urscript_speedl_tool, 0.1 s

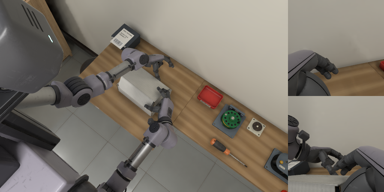R 57 1001 374, -52 60 61, 63 -21 75, 85, tips 16 -1 125, 25 99 126, 5 100 126, -12 41 61, -27 38 56. L 121 1059 542, 47 79 -40, -64 0 -77, 88, tips 15 3 125, 25 -99 126, 5 -99 125, -11 -40 66, -27 -38 60. Base. Camera 1132, 1 93 36, 100 -1 0

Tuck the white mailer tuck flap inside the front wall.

speedl(in_tool([-0.012, 0.002, 0.007, -0.15, 0.01, -0.20]), a=5) # right
rq_move(70) # right
set_thumb([-0.004, 0.012, -0.007]) # right
set_index([0.000, 0.000, 0.000]) # right
set_middle([0.000, 0.000, 0.000]) # right
set_ring([0.000, 0.000, 0.000]) # right
set_little([0.000, 0.000, 0.000]) # right
speedl(in_tool([0.000, 0.000, 0.000, 0.00, 0.00, 0.00]), a=5) # left
rq_move(7) # left
set_thumb([0.000, 0.000, 0.000]) # left
set_index([0.000, 0.000, 0.000]) # left
set_middle([0.000, 0.000, 0.000]) # left
set_ring([0.000, 0.000, 0.000]) # left
set_little([0.000, 0.000, 0.000]) # left
set_base([0.000, 0.000, 0.00])
